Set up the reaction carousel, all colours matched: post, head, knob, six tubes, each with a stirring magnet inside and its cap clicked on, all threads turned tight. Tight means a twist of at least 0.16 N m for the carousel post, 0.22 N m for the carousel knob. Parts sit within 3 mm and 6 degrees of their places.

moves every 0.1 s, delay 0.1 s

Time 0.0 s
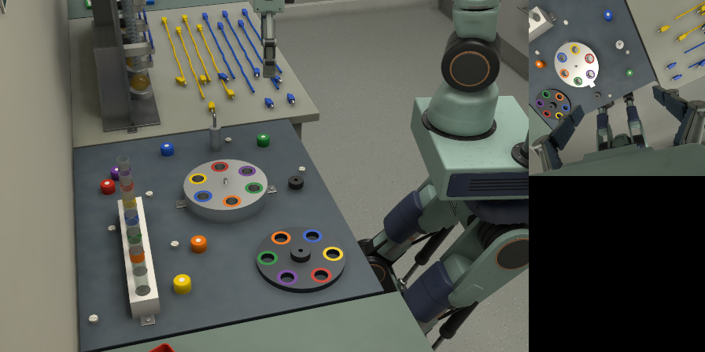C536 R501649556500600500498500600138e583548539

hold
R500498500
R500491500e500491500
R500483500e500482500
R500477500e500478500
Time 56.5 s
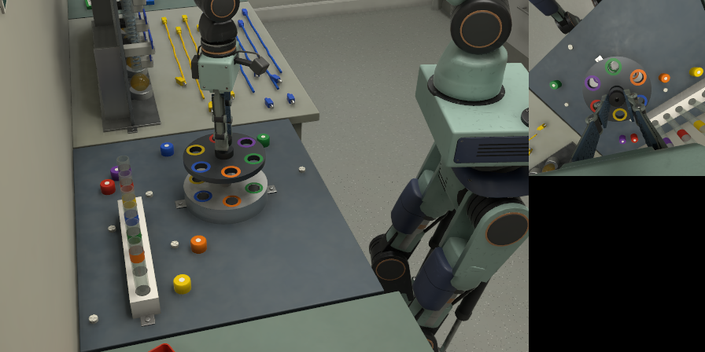C536 R479672519500600500486500401032e544547544

R500501499
hold
hold
R500501499500523500500
R500501499500546500500
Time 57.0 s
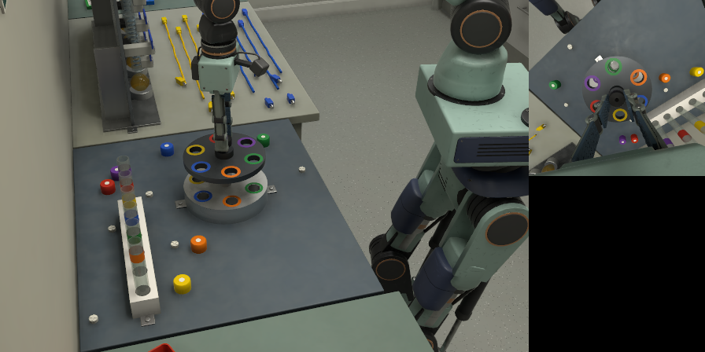C536 R479672519500600500486500401032e544547544

R500501499500554500500
R500501499500556500500
R500501499500555500500
R500501499500555500500
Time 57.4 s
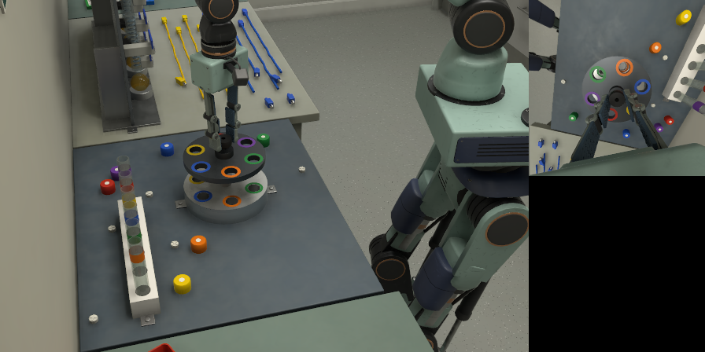C536 R479672519500600500422500437032e545546538

R500501499500555500500
R500501499500556500500e502499481
R500501499500555500500
R501501499500555500500
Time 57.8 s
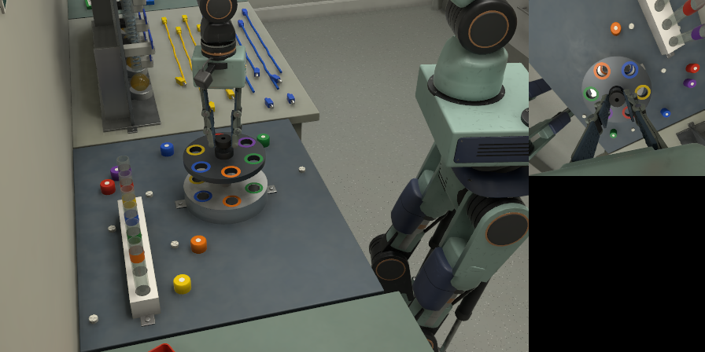C536 R479672519500600500401500515032e546545531

R501501499499555500500
R501502499499555500500
R501502498500555499500
R501502498500555499500
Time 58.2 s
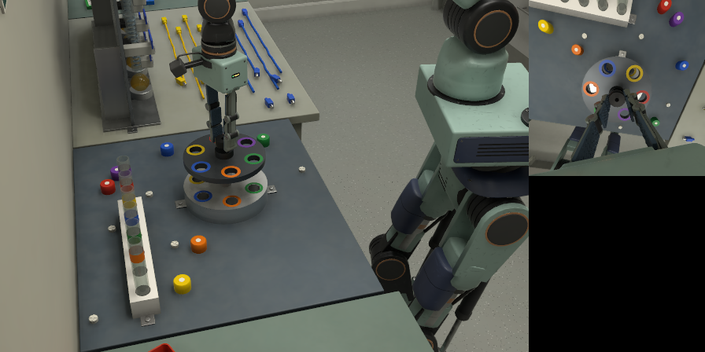C536 R478672519499600500444500583032e547545524

R501502498499556499500
R501502498499555499500
R501502498499555499500e501504480
R501502498499556499500
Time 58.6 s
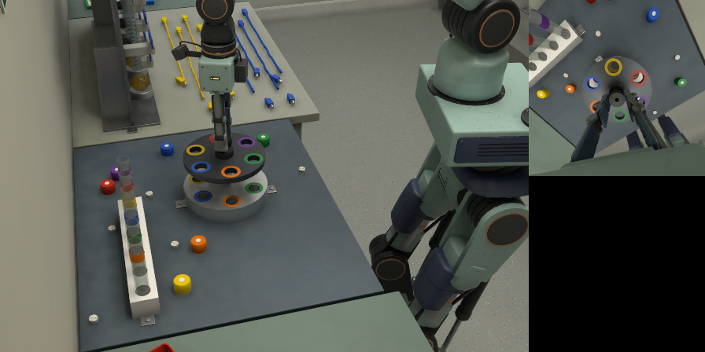C536 R478672520499600500523500597032e547545518

R501502497499555499500
R501502497499555499500
R501502497499555499500
R501502497499555499500
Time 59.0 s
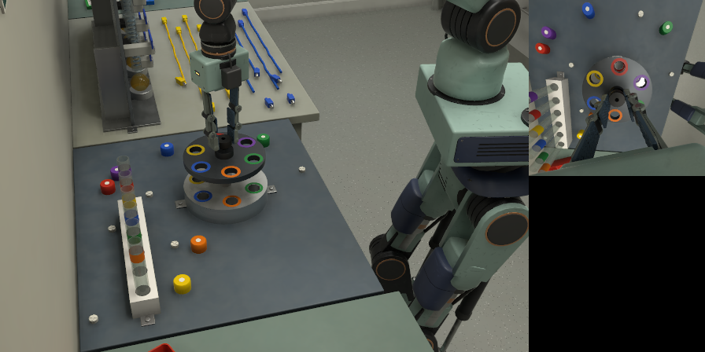C536 R478672520500600500588500548032e548547509

R501503497499554499500
R501503497499556499500
R501503497500556499500
R501503497499554499500
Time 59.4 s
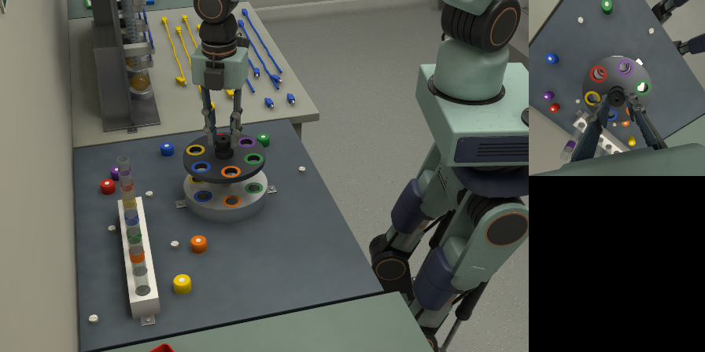C536 R479672520499600500594501467032e548550502

R501503497499555499500e500513479
R500503497499555498500
R500503497499555498500
R500503497499550499500
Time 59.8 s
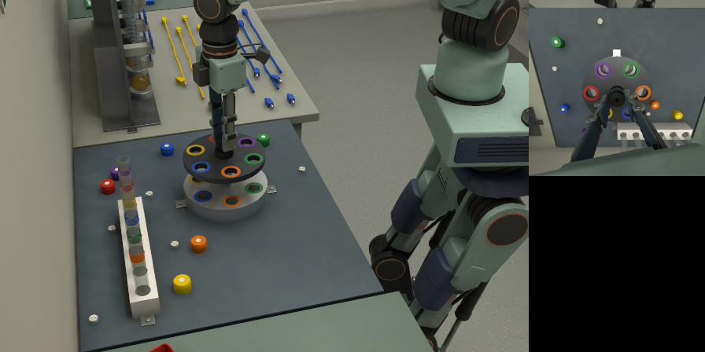C536 R479672520499600501539501408032e549554493

R500503497499531499500
R500503497499511499500
hold
hold
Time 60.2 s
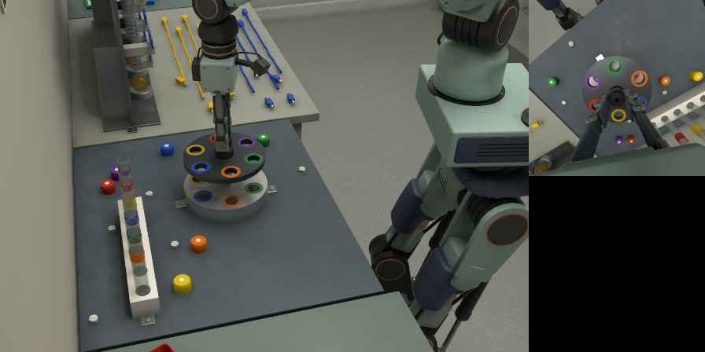C536 R479672520499600501492501400032e549558489

R500503497499500499510
hold
hold
R500501500499499500500
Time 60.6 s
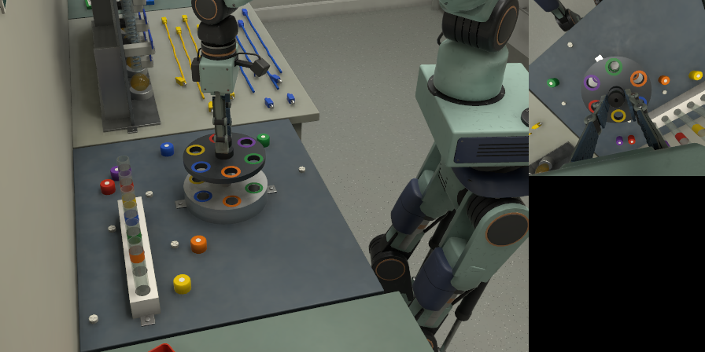C536 R479672519500600501491501400040e549558488

R500500501499496500500
R500500501500477500500
R500500500500455501500
R500499500500446501500
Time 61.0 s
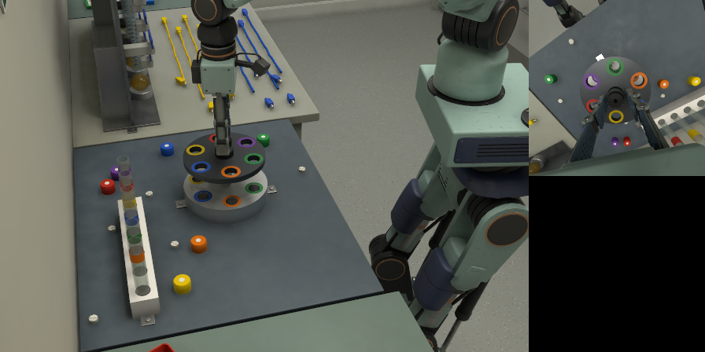C536 R479673519500600500506500400042e549557490

R500499501500444501500
R500500500500444500500
R501500500500445500500
R500500500499444501500
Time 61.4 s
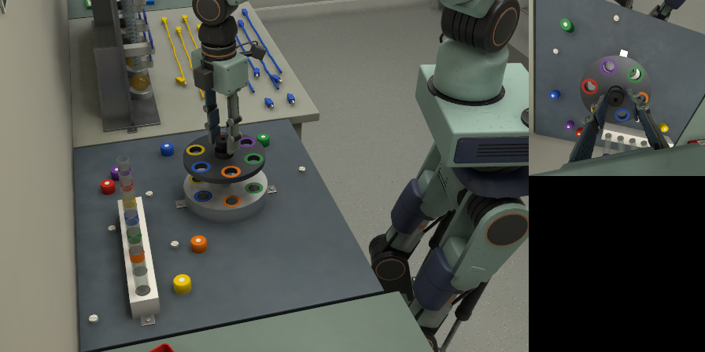C536 R479673519500600500577500436042e548552499

R500499500499445501500
R500499500500446500500e499495514
R500500500500445500500
R500500500500444501500
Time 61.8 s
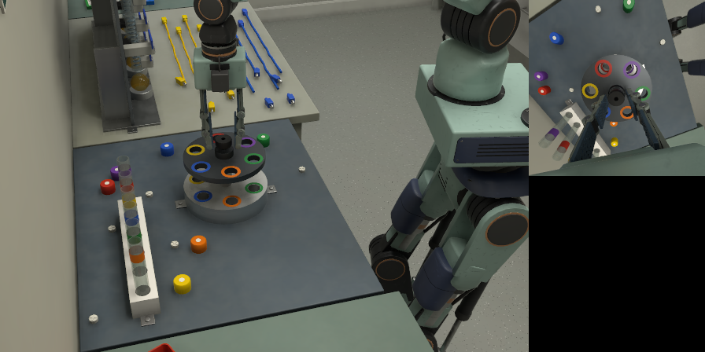C536 R479672519500600500599500515042e548549506

R500500501500445501500
R500500500500444500500
R499500500500444500500
R500500500500445500500
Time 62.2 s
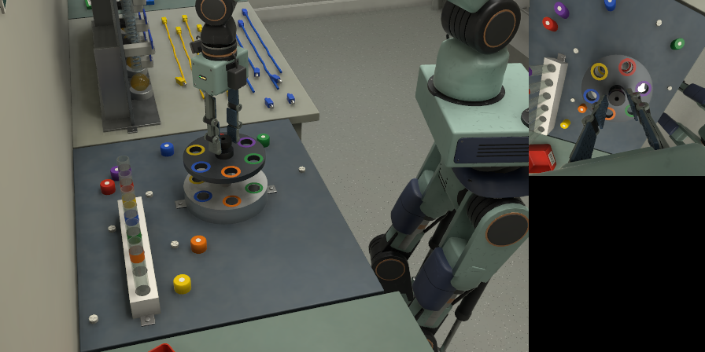C536 R479673519500600500555500584042e547547514

R501500500500445500500
R500500500500446500500
R500500500500445500500
R500499500500444500500
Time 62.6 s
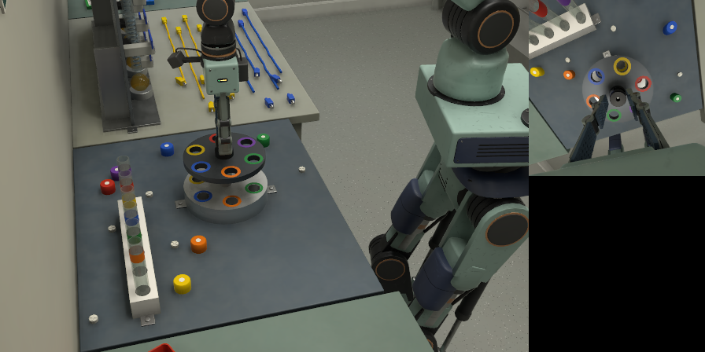C536 R479673519500600500475500597042e546545521

R500499501499446500500
R500500501499446500500
R500500500500445501500
R500500500500444501500
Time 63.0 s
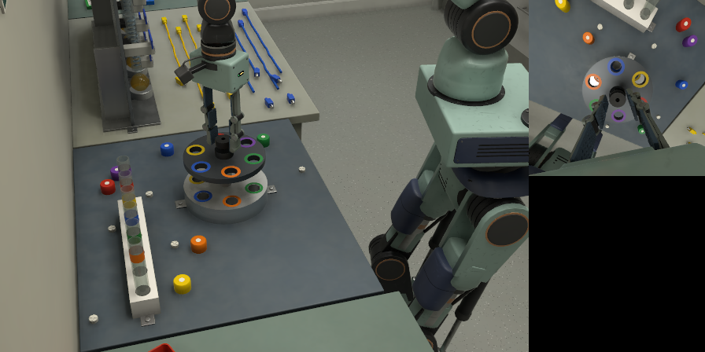C536 R479672519500600500411500546042e546545529

R500500500500444500500
R500501500500445500500e497501512
R500500500500445500500
R500500500500444500500
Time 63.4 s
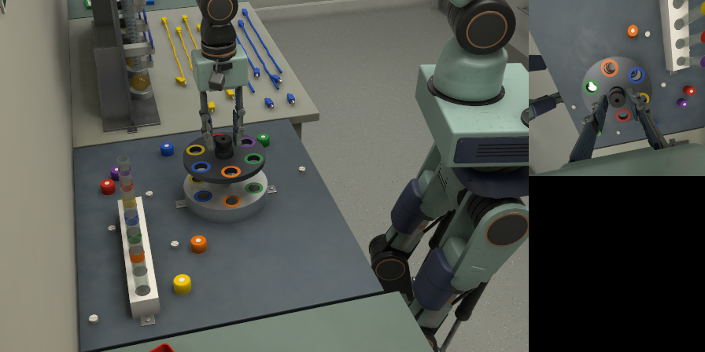C536 R479673519500600500406500465042e545545535

R500500501500445500500
R500500500500445500500
R500500500500444500500
R500500500500445500500
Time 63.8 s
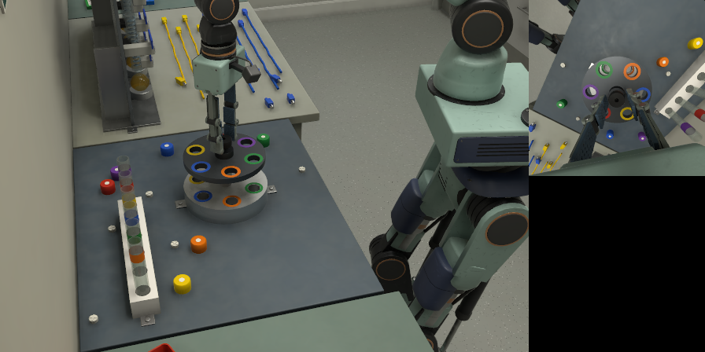C536 R479672519500600500464500407042e544547542

R500501501500448500500e495509527
R500501500500467500500
R499500501
hold
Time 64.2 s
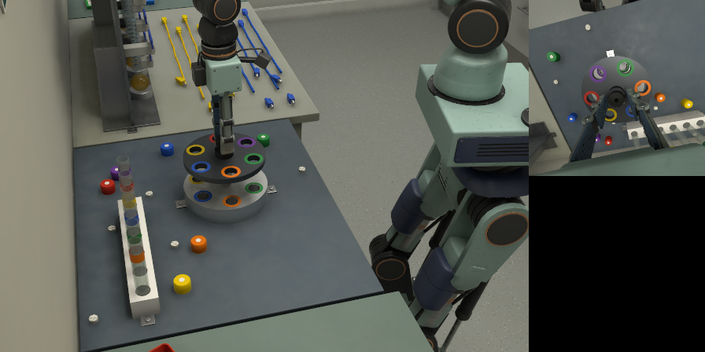C536 R479673519500600500532500405042e542549551

R500500500500501500460
R500500500500500500460
R500500500500500500461
hold
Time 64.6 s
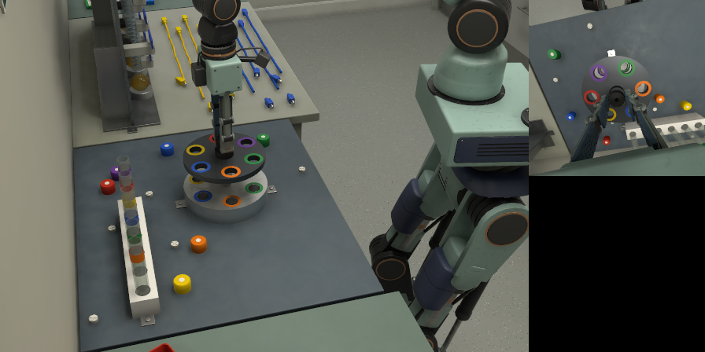C536 R479673519500600500532500405033e542550551

R500500500500504500500
R500500499500523500500
R500500499500544500500
R501500499500553500500
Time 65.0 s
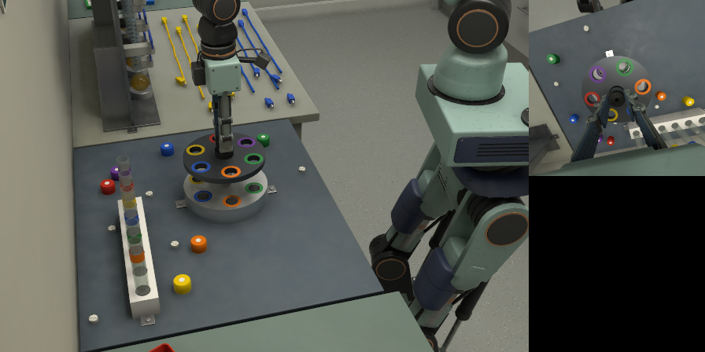C536 R479673519500600500518500402032e542549550

R501500499500556500500
R500500499500556500500
R500500499500556500500
R501500499500555500500
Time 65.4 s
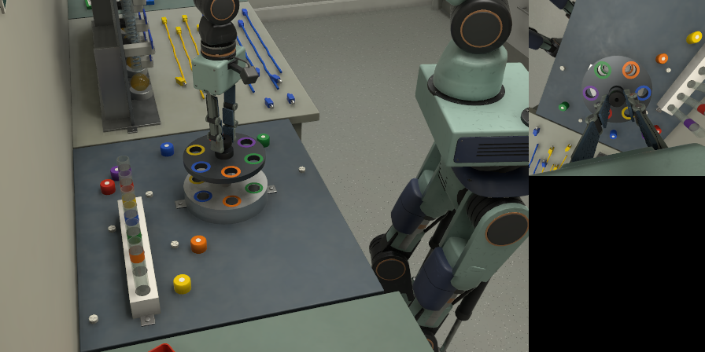C536 R479673519500600500440500420032e543547542

R501500499500555500500
R500500499500555500500
R500500499500555500500
R501500498500555500500
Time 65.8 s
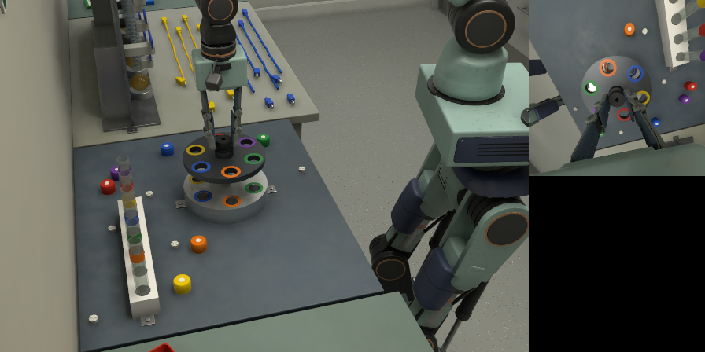C536 R479673519500600500400500491032e544546536

R501500498500555500500
R500500498500556500500
R500500498500556500500
R500500498500555500500
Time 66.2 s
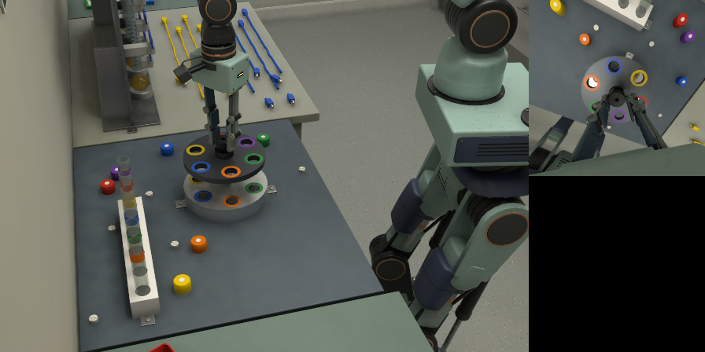C536 R479673519500600500426500568032e545545529

R501500498499556500500
R501500498499556500500
R500500498500555499500
R500500498500555499500
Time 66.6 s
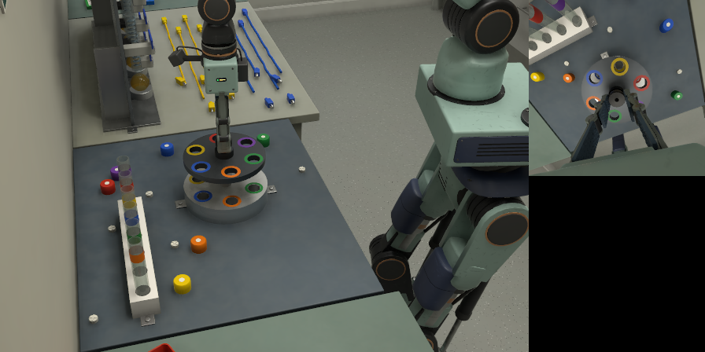C536 R479673520499600500501500600032e546545522

R501501498499555500500
R501501498500556500500
R501501498500556499500
R501501498499555499500
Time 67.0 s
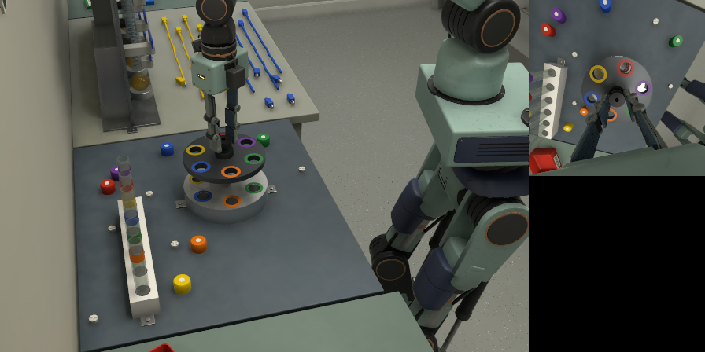C536 R479673520500600500575500566032e547546515

R501501498499555499500e502506480
R501501497500556499500
R501501497500555499500
R501501497500556499500
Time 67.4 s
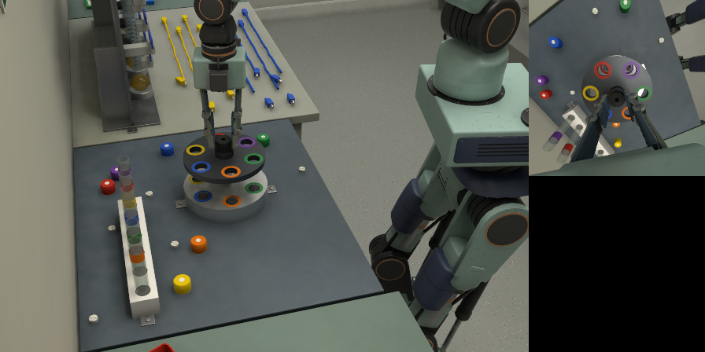C536 R478673520500600500599500489032e548548507

R501501497500556499500
R501501497500555499500
R501501497499556499500
R501501497499555499500
